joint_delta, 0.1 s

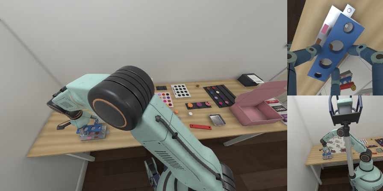R joints -47 35 82 -9 55 65, 373 420 91, 0 1 -100, 97 -23 0, 53, tips 0 -36 147, 29 17 146, -29 18 146. Torso joints 194. Base. Camera 50 185 659, 61 -21 -77, -33 -95 0

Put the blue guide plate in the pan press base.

R501505505499490505485t500507498i498495499m502496499 B500500500
